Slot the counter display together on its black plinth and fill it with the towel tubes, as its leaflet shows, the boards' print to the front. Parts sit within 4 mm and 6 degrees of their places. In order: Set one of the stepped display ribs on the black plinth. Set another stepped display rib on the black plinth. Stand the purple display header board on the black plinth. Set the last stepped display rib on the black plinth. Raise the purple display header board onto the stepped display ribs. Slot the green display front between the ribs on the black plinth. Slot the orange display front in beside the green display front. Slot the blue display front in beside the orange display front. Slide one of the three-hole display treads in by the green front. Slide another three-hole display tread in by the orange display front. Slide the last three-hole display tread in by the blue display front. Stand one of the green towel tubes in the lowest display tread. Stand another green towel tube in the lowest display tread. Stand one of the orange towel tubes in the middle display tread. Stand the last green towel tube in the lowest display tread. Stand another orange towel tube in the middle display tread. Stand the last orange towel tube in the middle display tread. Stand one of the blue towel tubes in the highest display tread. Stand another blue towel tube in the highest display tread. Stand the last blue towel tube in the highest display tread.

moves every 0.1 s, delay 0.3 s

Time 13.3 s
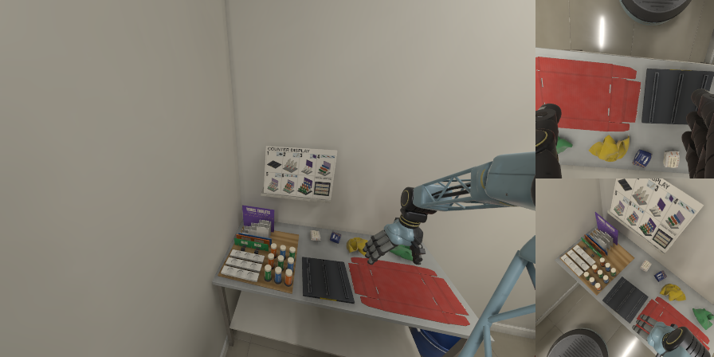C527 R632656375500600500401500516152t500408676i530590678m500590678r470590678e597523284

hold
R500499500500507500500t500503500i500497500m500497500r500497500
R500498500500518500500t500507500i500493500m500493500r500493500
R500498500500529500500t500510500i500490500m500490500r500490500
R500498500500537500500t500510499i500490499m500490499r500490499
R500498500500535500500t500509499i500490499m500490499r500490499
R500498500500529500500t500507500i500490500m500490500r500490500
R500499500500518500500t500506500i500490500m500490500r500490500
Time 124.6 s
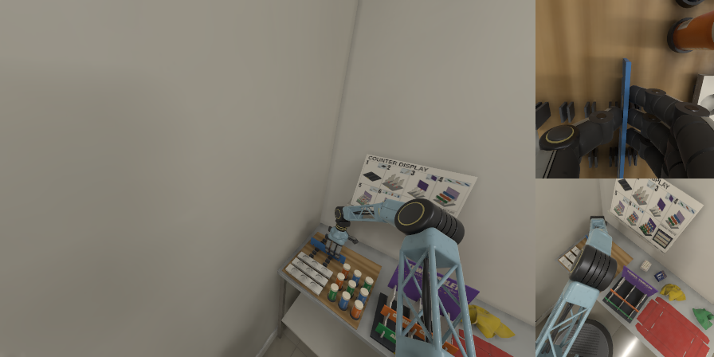C527 R606724440495600495431493428000t500488675i530510678m500510678r470510678e617589348

hold
R500498500
R500490500
R500480499500501500500
R501468494500507500500
R502459488500514500500
R504451480499524501500
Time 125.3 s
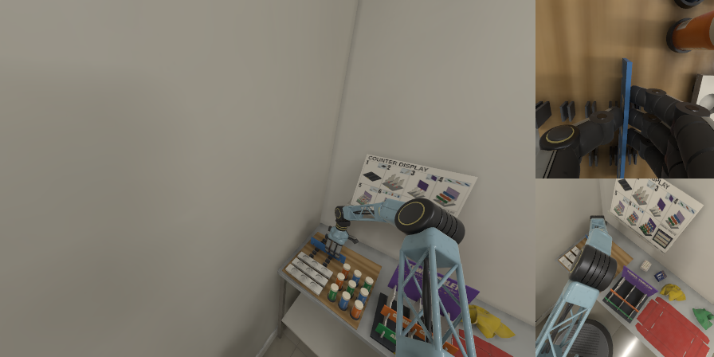C527 R606721439495600495430493429000t500488675i530510678m500510678r470510678e617587347

R505446473499532502500e499452467
R506446469499537502500e496450463
R505448468499538502500e490450462
R505451468499538502500e486452461
R505452467499538502500e483455460
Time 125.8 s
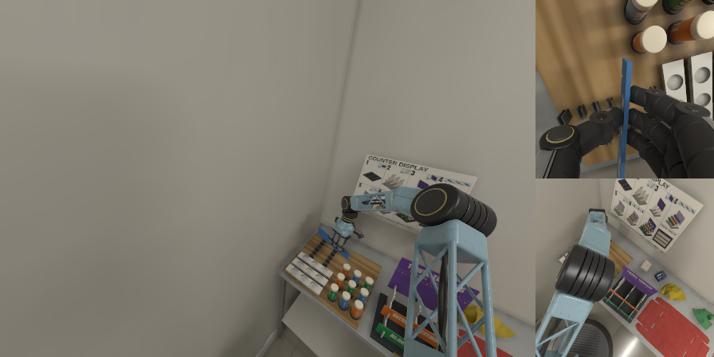C527 R608697430492600498408492462000t500488675i530510678m500510678r470510678e615563332

R506453466499538502500e484458458
R506455466499538502500e482461457
R507456465500538502500e477462457
R507458464500538502500e471465457
R507460464500537501500e468468458
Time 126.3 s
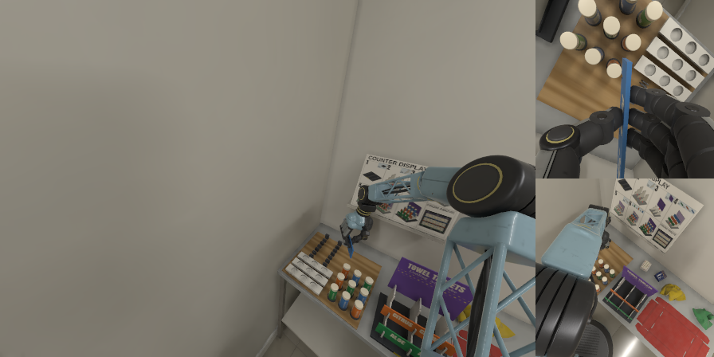C527 R610671412490599505406489533000t500488675i530510678m500510678r470510678e606538309

R507464462500537501500
R509467459501537501500
R513472455501538501500
R520481449501541501500
R528493447501543501500
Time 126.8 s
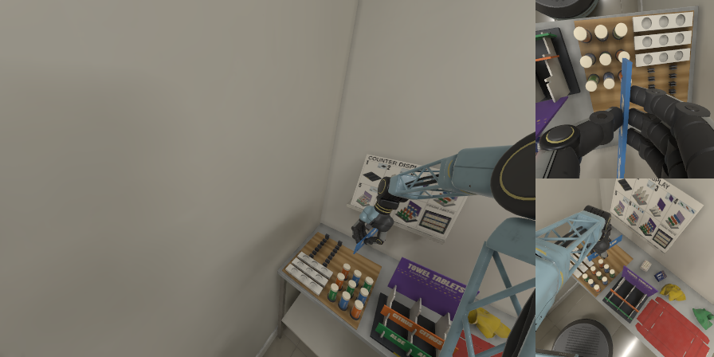C527 R614649392493599513451485586000t500488675i530510678m500510678r470510678e588521285

R535507448501543500500
R539522455501539499500
R540537466500533499500
R538548477500526499500
R534557487500518499500
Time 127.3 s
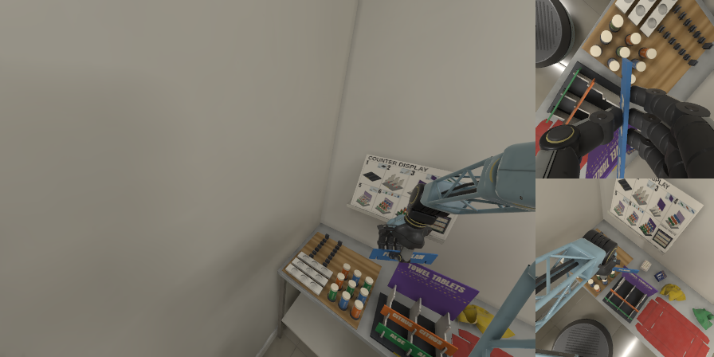C527 R629645365505598518526481595000t500488675i530510678m500510678r470510678e576514269

R529561494500511499500
R524561500499507499500
R518555502
R510542503500501499500t500520490i500487494r500486494
R504526502
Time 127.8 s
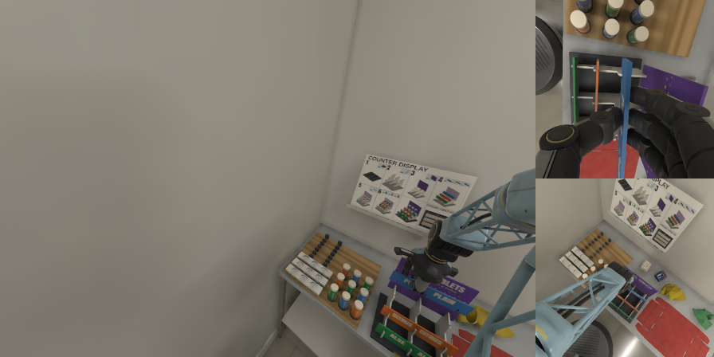C527 R647673355511598516560481578000t500488675i530510678m500510678r470510678e593522284

R501512501
hold
hold
hold
hold
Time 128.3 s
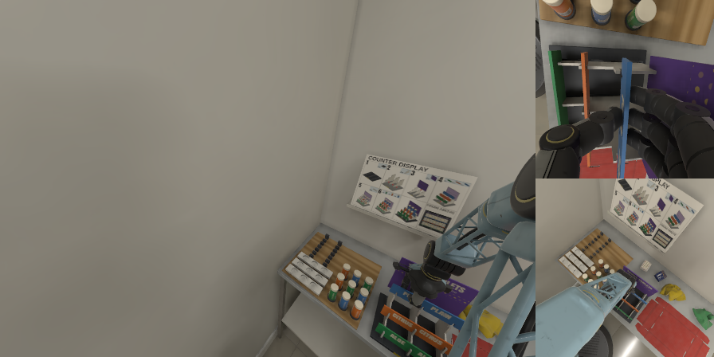C527 R651689356512598515561481576000t500488675i530510678m500510678r470510678e601527292

hold
R499500501
hold
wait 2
R500500500
R500501501
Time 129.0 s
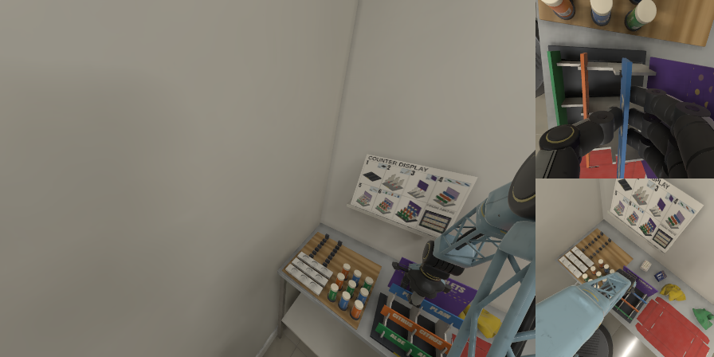C527 R651689356513598515561480577000t500488675i530510678m500510678r470510678e600527293

R500501502
R500502502
R500502500
R500503500
R500504500
R500505500
R500505500
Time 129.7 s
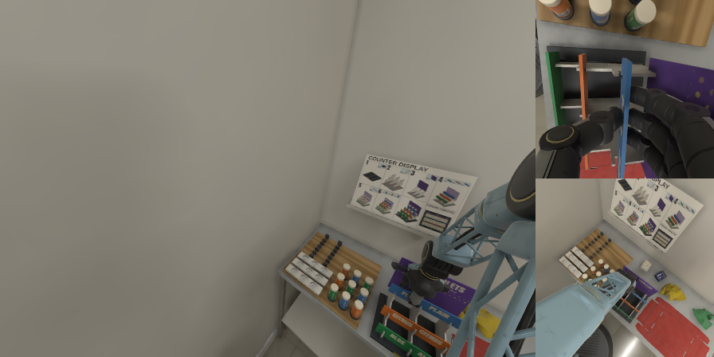C527 R651690357513598515561481577000t500488675i530510678m500510678r470510678e601528294

R499505500
R499506500
R500506500
R500505500
R500505500
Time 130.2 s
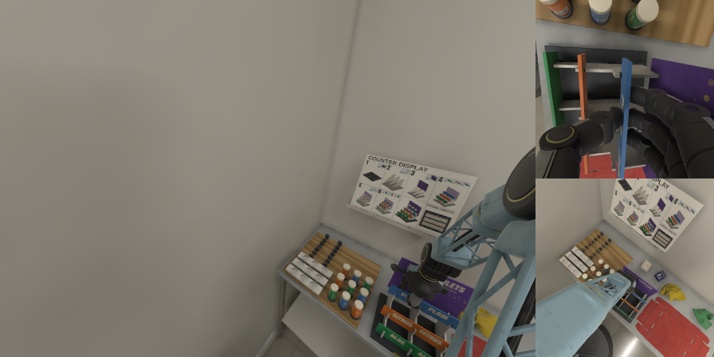C527 R651693357513598515561480577000t500488675i530510678m500510678r470510678e602529296

R500505500
R500506500
R500506500
R500505500
R501505501
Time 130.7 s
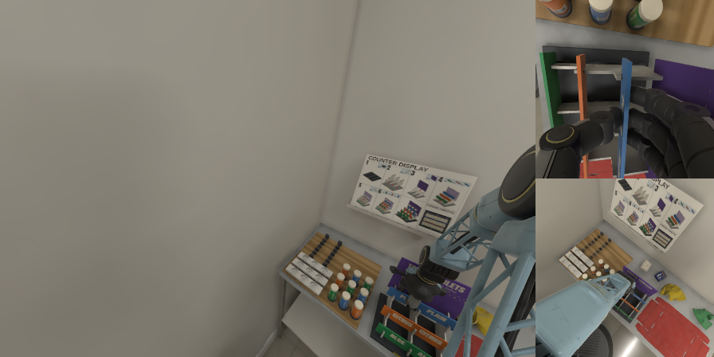C527 R651696357513598515561480577000t500488675i530510678m500510678r470510678e604531298

R501506501
R501506501
R500504501
R500503500
hold
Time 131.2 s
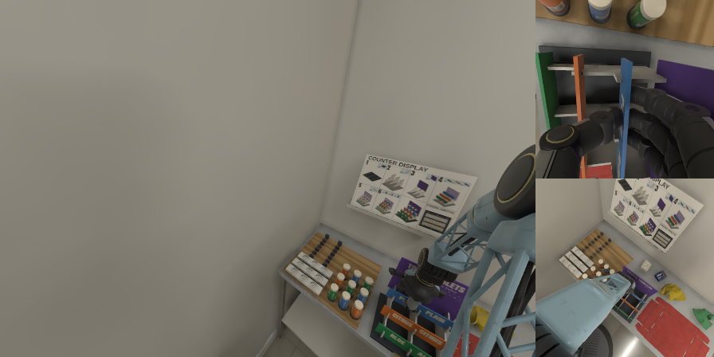C527 R651699357512598515561481577000t500488675i530510678m500510678r470510678e606533300

hold
R500500500
hold
Rt500519491m500486493r500486493
hold
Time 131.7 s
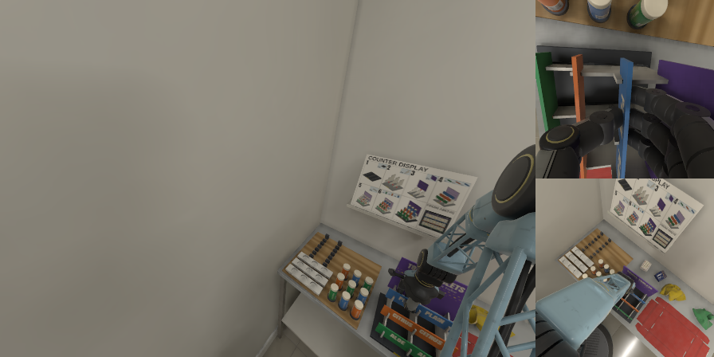C527 R651700357513598515561480577000t500488675i530510678m500510678r470510678e606533300

Rt500518492m500487494
R500501500t500509496i500494497m500494497r500493497
R500502500t500500499i500500501m500500501r500500501
Rt500499500i500501500m500501500r500501500
hold
R500502500t500499500i500501499m500501499r500501499
R500502500i500501500m500501500r500501500
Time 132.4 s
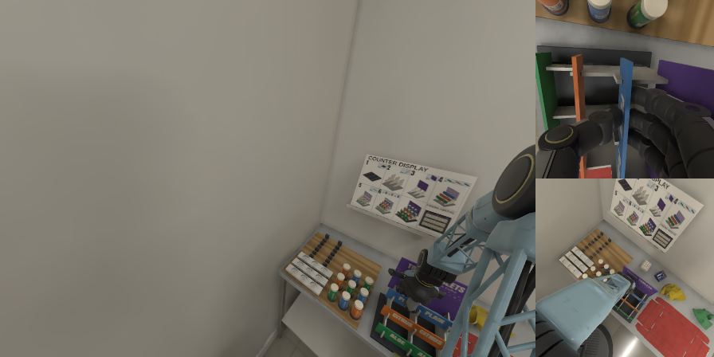C527 R651700357513598515561480577002t500486675i530512679m500511679r470511679e606533300

Rt500496500i500504500m500504500r500504500
Rt500496500
Ri500502500m500502500r500502500
R500494499i500501500m500502500r500502500
R499485499t500500501i500501500m500501500
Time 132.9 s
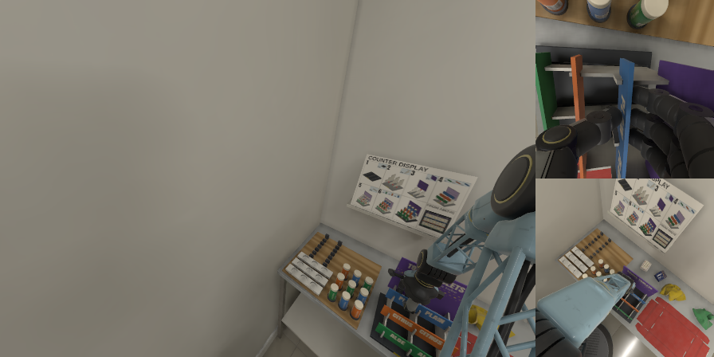C527 R651701357513598515561480577008t500483675i530515678m500515678r470515678e606533301

R498474499t500500501
R496467499
R490468500500498500500
R482476502500496499500
R471491509500492498500t500496500i500503500m500503500r500503500
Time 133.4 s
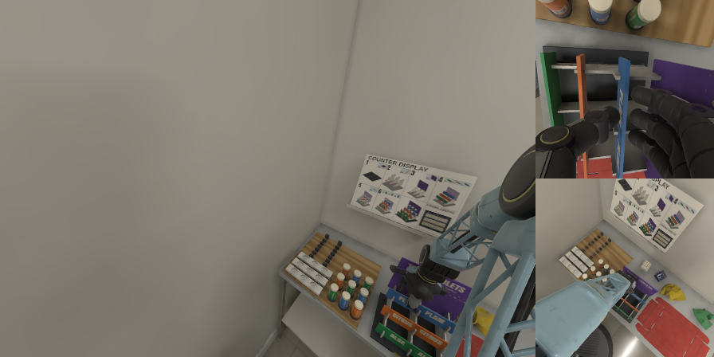C527 R650691357513598515561480577011t500482676i530516678m500516678r470516678e601528294

R460507517500488497500t500493500i500507500m500507500r500507500
R454511527501482495500t500490500i500510500m500510500r500510500
R451505536501477494500t500489500i500511500m500511500r500511500
R454493544502472493500t500488500i500511500m500511500r500511500
R459484550504468492500t500488500i500511500m500512500r500511500
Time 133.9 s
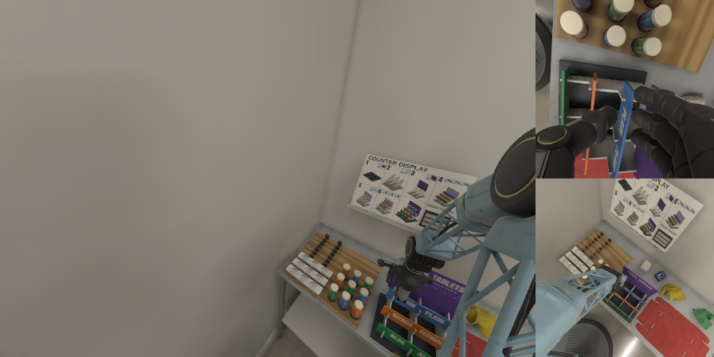C527 R633687364515597519544477587023t500476676i530522678m500522678r470523678e590525295

R468478549505467492500t500488500i500512500m500512500r500511500
R476477545506467493500t500488500i500512500m500512500r500512500
R481478544507468495500t500488500i500512500m500511500r500512500
R485481546508471497500t500488500i500511500m500511500r500512500e528505496
R487482549508473497500t500487500i500511500m500511500r500511500e529509501
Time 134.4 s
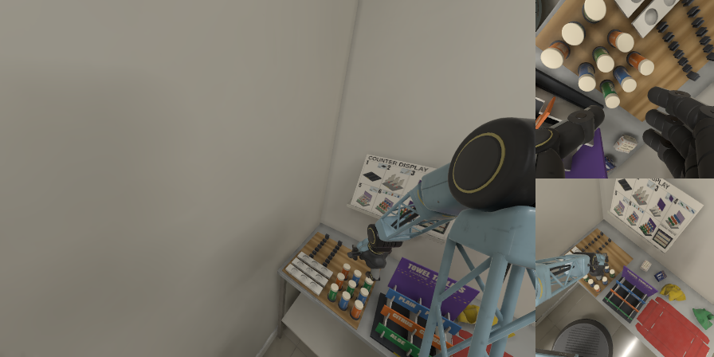C527 R613679390514593533485469594058t500459676i530540678m500540678r470540679e584524297

R485484554508476498500t500487500i500511500m500512500r500511500e532514509
R483487560507480500500t500489500i500510500m500510500r500510500e533519517
R482491563506485501500
R482494564505491501500r500504499
R484496554503495501500
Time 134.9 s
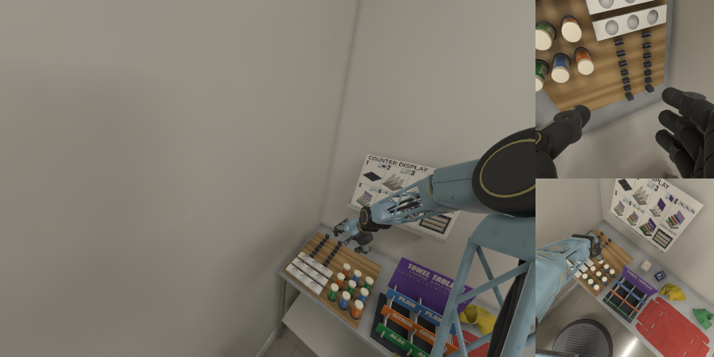C527 R603669419499588548442460571092t500441676i530557678m500557678r470557679e598530301

R488499540502498502500
R494501523
R498501509502500501500
R500500501
hold
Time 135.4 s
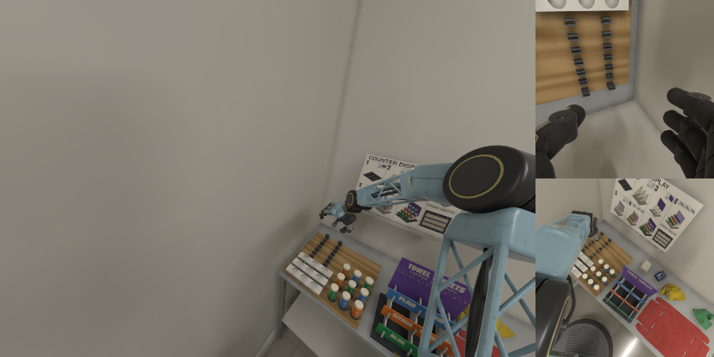C527 R596668443493586551436457564098t500438676i530560678m500560678r470561678e602540315

hold
hold
Rt500499500i500502500m500501500
Rt500494501i500511500m500506501r500512500
Rt500486502i500531497m500516501r500533497
Rt500477501i500543491m500523500r500548488
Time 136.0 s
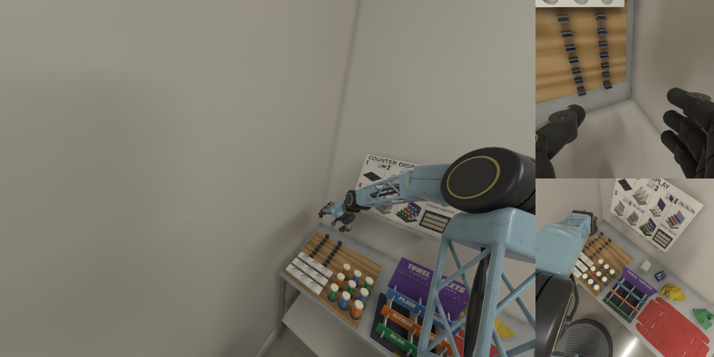C527 R596668444493585552436456563098t500438676i530560678m500560678r470561678e603540315

Rt500474498i500550479m500523499r500543483
Rt500483498i500533483m500515498r500526486
Ri500518488r500513492
Rt500497499i500506495r500506496
Ri500502498m500501500r500506496
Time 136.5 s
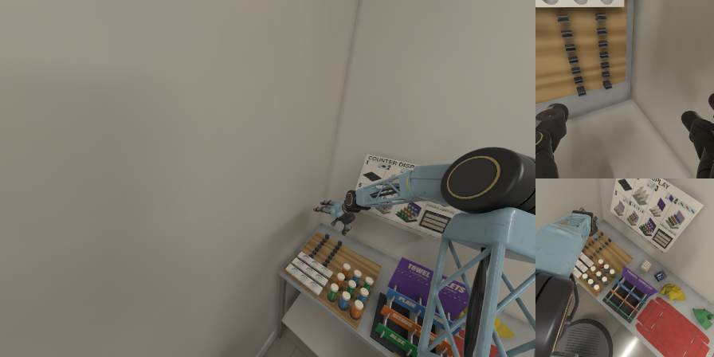C527 R596668444493585552436455563152t500410677i530618662m500589678r470615664e603540315

B499500500
B492500500
Rr500501499 B479500500
B466500499
B454500499
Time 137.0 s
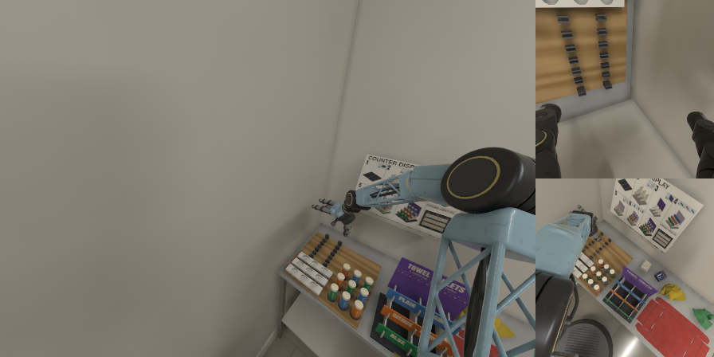C527 R596668444493585552436456563152t500408676i530624657m500591678r470624657e603540314

B446500499
B441500499
B439500499
B440500499
B445500500
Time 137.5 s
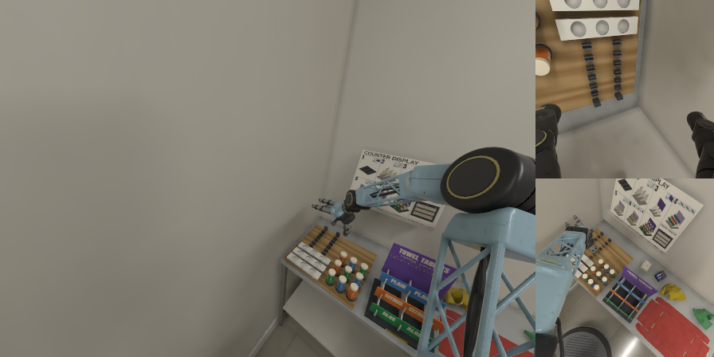C527 R596668444493585552436456563152t500408676i530624657m500591678r470625657e603540315

B453500500
B464500500
B476500500
hold
hold
